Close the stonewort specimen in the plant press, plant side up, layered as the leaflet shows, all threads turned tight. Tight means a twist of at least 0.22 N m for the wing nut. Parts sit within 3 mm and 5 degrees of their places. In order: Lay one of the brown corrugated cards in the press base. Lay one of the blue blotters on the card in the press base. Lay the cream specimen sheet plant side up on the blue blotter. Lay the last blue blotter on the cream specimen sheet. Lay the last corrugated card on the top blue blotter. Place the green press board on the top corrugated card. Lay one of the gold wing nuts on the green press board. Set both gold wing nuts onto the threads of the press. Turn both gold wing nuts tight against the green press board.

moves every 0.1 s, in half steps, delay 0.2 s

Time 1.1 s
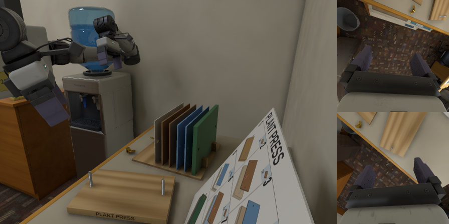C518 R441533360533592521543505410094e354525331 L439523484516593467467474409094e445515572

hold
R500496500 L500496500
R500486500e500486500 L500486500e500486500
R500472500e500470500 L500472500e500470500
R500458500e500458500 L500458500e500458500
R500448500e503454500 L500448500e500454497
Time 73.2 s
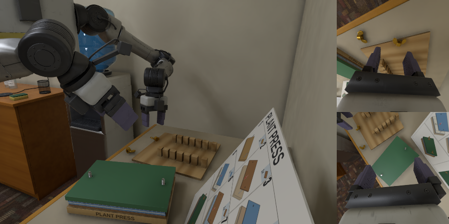C518 R473535359545579543567502425094e373516335 L486576446497600496584505555056e493522529

L502520504
L500510500501500499500
L500504500
hold
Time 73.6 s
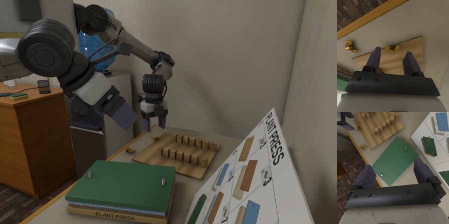C518 R473535359545578543567502426094e373516335 L487581448500600500585500553056e492524529

hold
hold
L499516501
L496532502
L494546503499498501500
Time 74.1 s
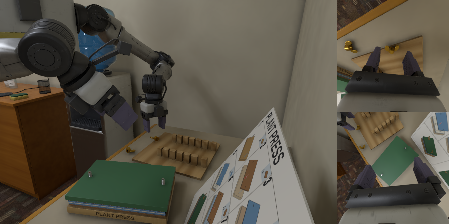C518 R473535359545579543567502425094e373516335 L487581448500600500585500553056e492525529

L496548504
L499538501
L500524500
hold
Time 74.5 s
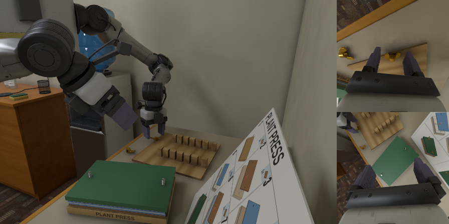C518 R473535359545579543567502426094e373516335 L486590449500600500584500554056e490528528

L500504500
hold
L500502500500500500460
L500502500500500500460
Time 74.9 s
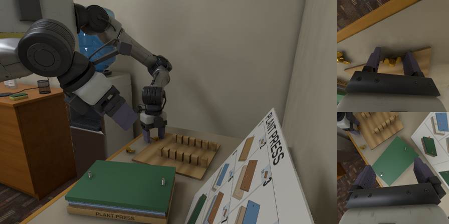C518 R473535359545578543567502426094e373516335 L486592449500600500584500554056e489529528

L500502500500500500460
L499502499500500500460
L496502499499500501460
L496502499499500501490
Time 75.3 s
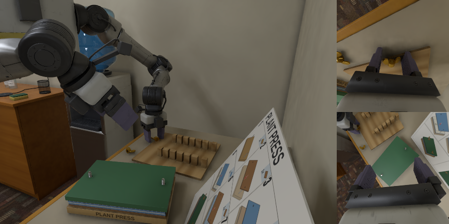C518 R473535359545578543567502426094e373516335 L486592449500600500584500554042e489529528

L497494500500500500490
L500482500500500500490
L501468499
L503458500
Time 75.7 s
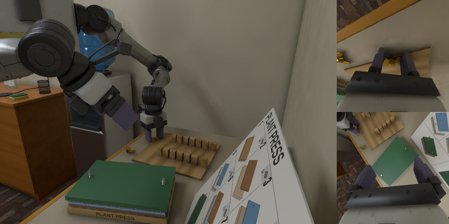C518 R473535359545579543567502425094e373516335 L486591449500600500584500554041e490528528

L500460500
L500470500
L500484500
hold
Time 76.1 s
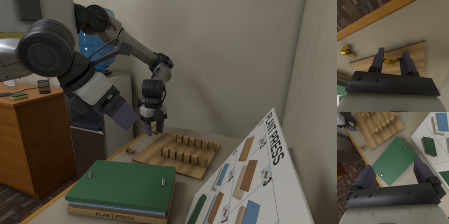C518 R473535359545578543567502426094e373516335 L486584449500600500584500554041e492525529

hold
hold
L495490487500518494500
L492480471501536487500
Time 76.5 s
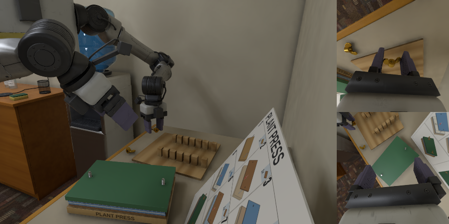C518 R473535359545579543567502425094e373516335 L486582449500600500584500554041e492525529

L489478452502554477500
L487480440502566472500
L487480428503572467500
L488478421503572464500
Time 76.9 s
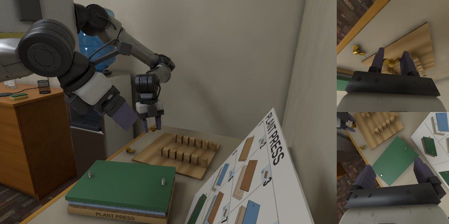C518 R473535359545579543567502425094e373516335 L484579440514599498597487522041e493529521

L488476413503570462500
L486472406502568459500
L483470397505568456500
L480466392506566454500
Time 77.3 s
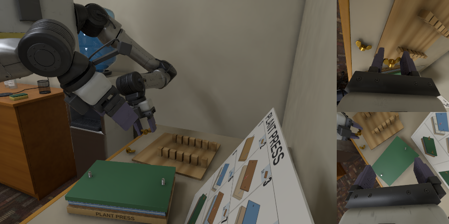C518 R473535359545579543567502426094e373516335 L481574422537592487588461472041e495534504

L475466388508564450500
L471466387509562449500
L462472387513560447500
L457476387517556445500
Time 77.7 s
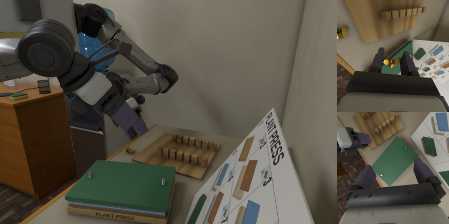C518 R473535359545579543567502425094e373516335 L476567399557577470548439436041e495536481

L453484392522552444500
L449488396524550444500e479472381
L446494405529546442500e472468385
L446498413530542441500e463468393
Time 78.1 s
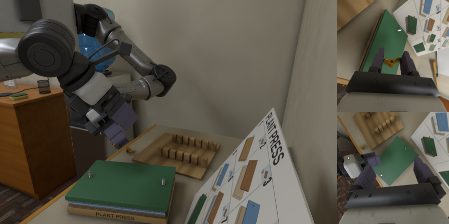C518 R473535359545579543567502425094e373516335 L466563377569556455494442419041e491532456

L447504422531538436500
L450508430530534435500
L456518441526528442500
L464530454522522452500
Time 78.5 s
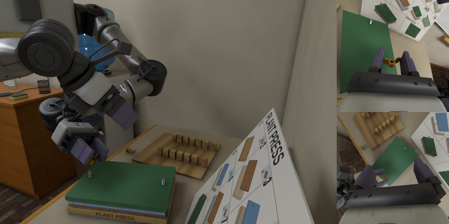C518 R473535359545579543567502426094e373516335 L456564360576534444450474417041e482526434

L476536473514514470500
L488536486506506484500
L497528497503502494500
L500518500
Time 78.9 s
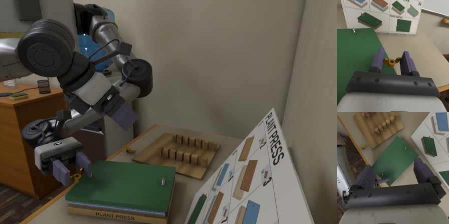C518 R473535359545579543567502426094e373516335 L450570353576521439438497422041e474526427

hold
L500502500
hold
hold
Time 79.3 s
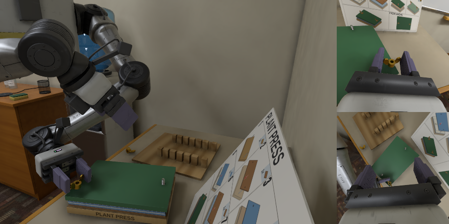C518 R473535359545579543567502426094e372516335 L450573353576521438437498422041e473528427

L500508500
L500516500497498500500
L499516501
L499510501499500501516
hold
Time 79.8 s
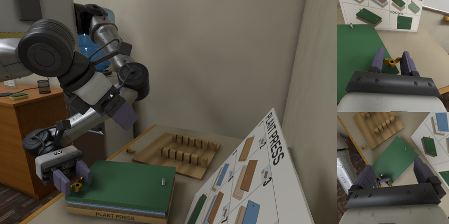C518 R473535359545579543567502426094e373516335 L450575353577520439438496421041e471529427

hold
hold
hold
hold
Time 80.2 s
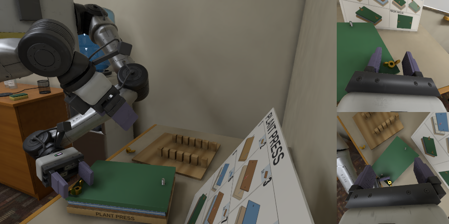C518 R473535359545579543567502425094e372516335 L450575353576520439438496422057e471529427

R499502501500502500463 L499498501
R490512499500510508500 L490490508
R481524497499520518500 L482478516500500503500
R470534494497530530500 L470468530501500511500e516490504
R464538495496540537500 L464464543501500525500e523492513
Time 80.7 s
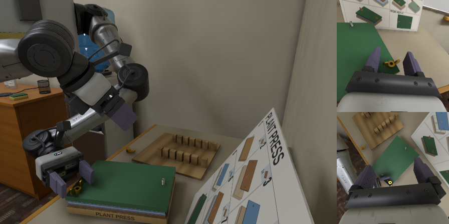C518 R472537359544580541563505422093e371516335 L449574354576520438438496422057e472529427

R459542492493546537500 L459472557499500545500e531506534
R457544491492548536500 L464482570500498562500e538520556
R456544492490550534500 L474494582501492574500e543530577
R456544492489550533500 L490498588502484578500e545532593
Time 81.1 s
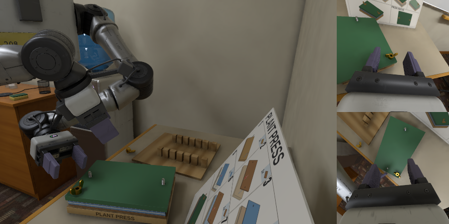C518 R464545358532591526535514408058e369516333 L441568364569538438441481422057e478530434

R456544492487550532500 L513504596508474575500
R454544494487550532500 L533510603512466567500
R457548493489550530500 L555518609517458559500
R462552495490546526500 L569524612522450550500
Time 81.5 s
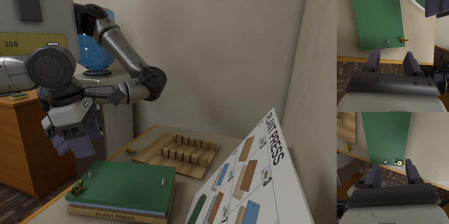C518 R455554356516598510497510401057e368517334 L440567382547572449469459414057e488536455

R471556496492534517500 L576526607523444543500
R481554497495522512500 L574526606522440541500
R490548499496512507500 L568520603517436540500e525480615
R499536501 L560514598513434539500
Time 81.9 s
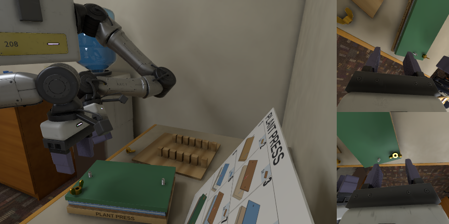C518 R447565355502600501468501405057e367521336 L454572405531592475516469406057e494537480

R500524500 L545516579509442535500
R499514499 L530524560503452530500
L516532533499470518500
R500502500 L506532517500484508500
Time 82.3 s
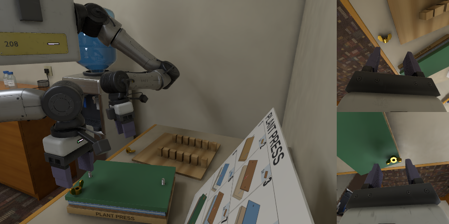C518 R447572355500600500464500407057e367523337 L466575424512599493561487422057e497532501

L502526504500494503500
L500516500
hold
hold
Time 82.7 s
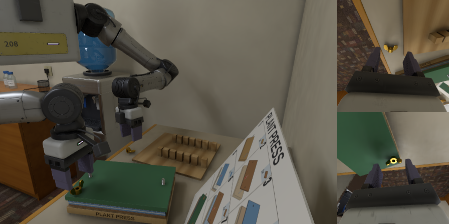C518 R447572355500600500464500407057e367524337 L467581427506600494570491429057e496532505

hold
R501508499501496499500 L499516499509500508492
R501518499501492499500 L497534500516500518500
R500526497500490500500 L496546499518500519500
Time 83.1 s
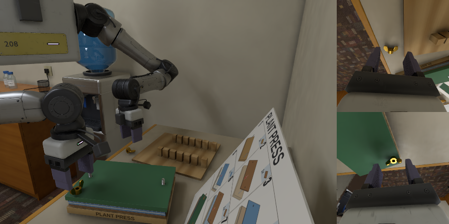C518 R447572355500600500465500406057e367524337 L467582427506600494570492429057e496533504

R499528499500490500500 L496548499513500515500
R500526500 L497540500
R500520500500498500460 L499526501501500501460
R500510500500498500460 L501512501500500500460
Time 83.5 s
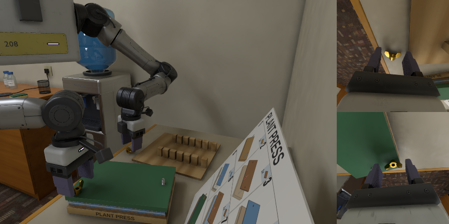C518 R447578355500600500471500404057e367525338 L466591427494600506570508429049e494536501

R500502500500500500460 L501504499500500500490
R500500500500500500500 L501504499500500500490
R500500500500500500460 L501504499500500500490
R500500500500500500460
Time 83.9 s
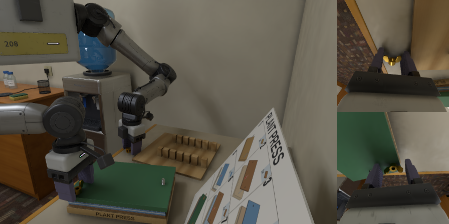C518 R447580355500600500471500404046e367526338 L466593427494600506570509429042e494536501

R500498500500500500490 L501502499
R500488503500494500490 L501490499
R500476506500484500490 L501476499
R502466515500462500500 L501462499
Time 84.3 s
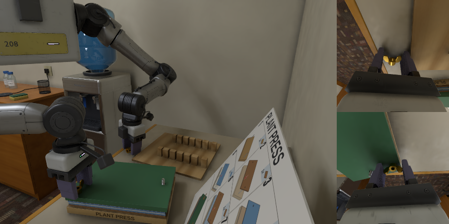C518 R447580355500600500472500404042e367526338 L466593427493600506570509429042e494536501

R504464525500440500500 L501456501
R504470537500420500500e515480495 L500464500
R503478541500406500500 L500478500
R502488545501402501500 L500490500
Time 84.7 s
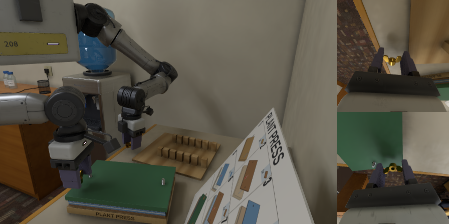C518 R447573359500600500504500400042e369521336 L466585427493600506570509429042e496533501

R503492541500406500500
R504498534500424500500
R503502524500446500500
R501504514500470500500
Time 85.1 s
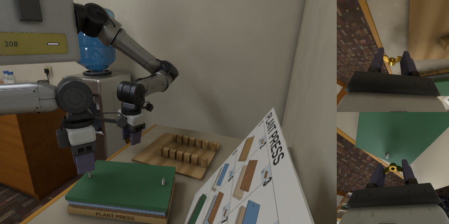C518 R448570367500600500566500425042e373517336 L467583427493600506570509429042e496533501

R500504506500488500500
hold
R501500499500500500500
R500500500
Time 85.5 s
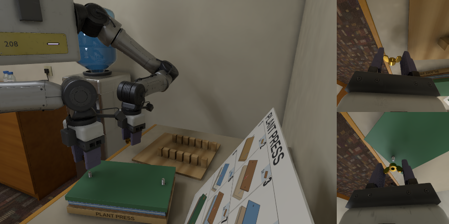C518 R448571370500600500579500439042e374517337 L467584427493600506570509429042e496533501

hold
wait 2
R501512499
R501522499
R501524499
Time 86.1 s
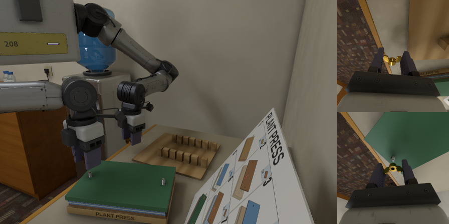C518 R448572370500600500579500439042e374517337 L467584427493600506570509429042e496533501

R500518500
R500516500
R500516500
R500514500
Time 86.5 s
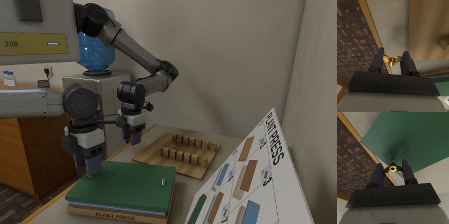C518 R448576370500600500579500439042e374519338 L467584427493600506570509429042e496533501

R500512500 L501498499500502497500
L509488490494512489500
L520478478488526478500
L534472466480540466500
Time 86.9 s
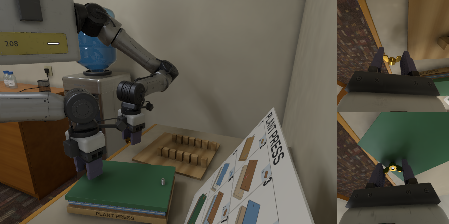C518 R449578370500600500579500439042e374520338 L467583426497600505568506427042e497533501

L542472454475550456500
L549476450474554452500
L551478447475556450500
L554482447476556449500
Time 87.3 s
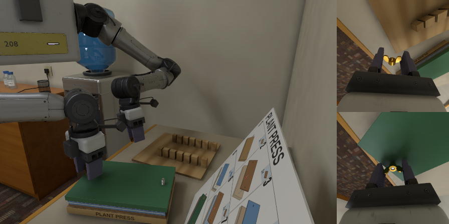C518 R449578370500600500579500439042e374520338 L475577418524596485538477410042e500529498

L554484444476556446500
L554486444478554444500
L555486442482554443500
L551488441483552441500
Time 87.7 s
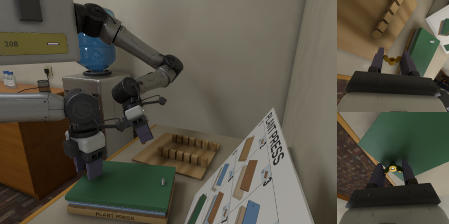C518 R449578370500600500579500439042e374520338 L487574406546577456487457411042e502526498

L543488439485552440500
L530486435487550440500
L517482434489548438500
L500480432490546437500
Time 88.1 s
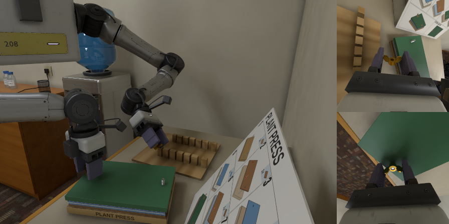C518 R449578370500600500579500439042e374520338 L496571394552550430439465429042e503524497

L486482433491544435500
L475490439492538441500
L474500452494530451500e493514464
L479514470494520468500e493512472
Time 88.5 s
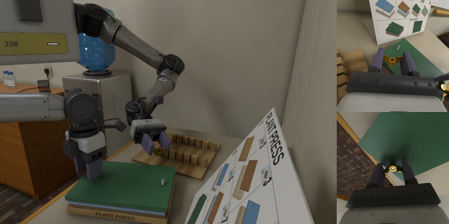C518 R449578370500600500579500439042e374520338 L494568380543523413411496455042e502526490

L488522484496510483500e492514482
L496522496498504493500
L499514499
hold
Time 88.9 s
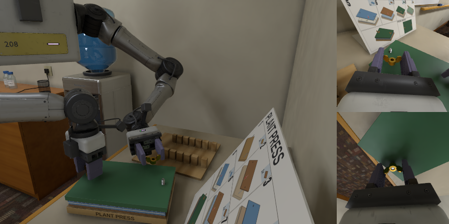C518 R449578370500600500579500439042e374520338 L491572376538514408407510463042e500529486

hold
hold
L503510500516498509500
L503520500528498514500
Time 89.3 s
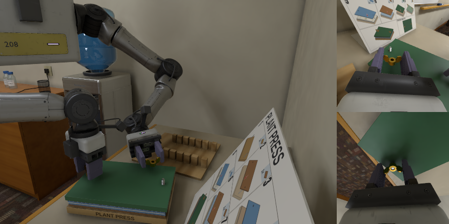C518 R449578370500600500579500439042e374520338 L491572376537514408407510464042e500530486

L500516500522500512500
R500502500500500500511 L499512501510500504515
hold
hold
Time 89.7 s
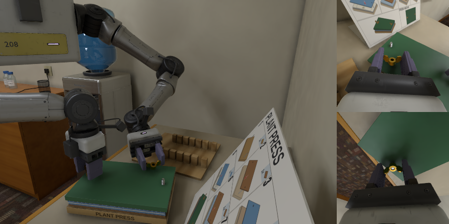C518 R449578370500600500579500439042e374520338 L491575376537529411407508464042e502527485

hold
hold
R500500500
R500500500500494500500 L501500499501500501500
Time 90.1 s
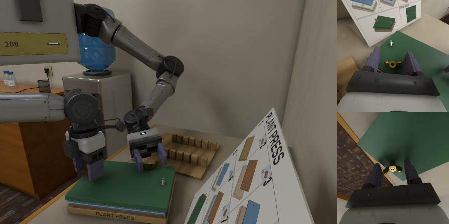C518 R449579370500600500579500439053e374520338 L491576376537529412407508464057e502527484

R499496499500462500500 L501498499513500506500
R499494499500426500500 L501496499529498513500
R500492497500400500500 L501496499545498519500
R501492499500388500500 L500498500553498524500
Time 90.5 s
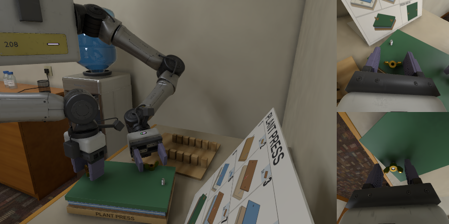C518 R448578370500600500592500461053e375518337 L491575376536539415407507464057e504523483

R500492500500386500500 L499500504559498527500
R499494501500388500473 L497504506562498527500
R500496500500394500500 L498504509565496530500
R500496500500402500467 L498502509565496530500
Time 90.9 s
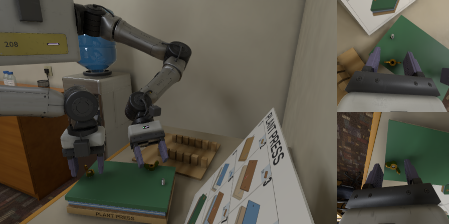C518 R448577370500600500592500539053e377511335 L491575376527574438406505465057e510508472

R500498500501430501500 L498500509565496530500
R500500500501466501500 L496500510565496530500
R500500500 L495498509555498526500
L495498506542498519500
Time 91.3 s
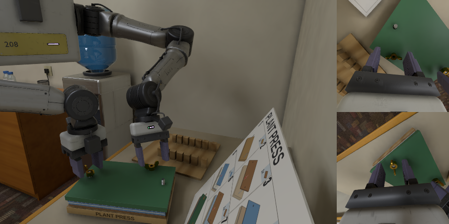C518 R448576370500600500562500579034e378508334 L491575378510597479407502465057e510495457

L496502504526498513500
L497504503513500506500
L499504501
hold
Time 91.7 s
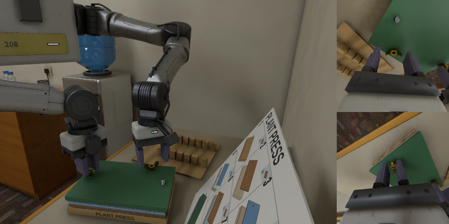C518 R448576370500600500562500579020e378508334 L490575379500600500407500464057e507495451

L500502500
hold
hold
L499504501500494500500
L496512502500488500500
